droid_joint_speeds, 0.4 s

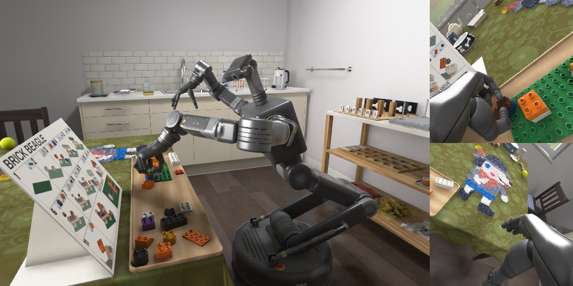R joints 146 62 -79 120 -87 98 -122, 472 -244 206, 0 0 -100, 100 0 0, 96, tips 15 -12 123, 21 106 124, 4 106 125, -13 107 122, -28 104 102. L joints 132 57 -104 109 65 -67 64, 627 261 33, 7 0 -100, -99 -9 -7, 8, tips 19 -30 106, 19 -62 108, 7 -45 63, -10 -43 56, -22 -42 51. Torso joints 66. Base. Camera 507 1195 403, -13 -95 -27, -99 14 -2

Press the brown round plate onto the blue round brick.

[0.01, 0.00, 0.00, 0.00, 0.00, 0.00, 0.00, 0.00, 0.000, 0.000, 0.000, 0.000, 0.000, 0.000, 0.000, 0.000, 0.000, 0.000, 0.000, 0.000, 0.000, 0.000, 0.000, 0.04, -0.01, 0.04, -0.01, 0.06, -0.05, -0.03, 1.00, 0.000, 0.000, 0.000, 0.000, 0.000, 0.000, 0.000, 0.000, 0.000, 0.000, 0.000, 0.000, 0.000, 0.000, 0.000, 0.000, 0.000, 0.000, 0.000]
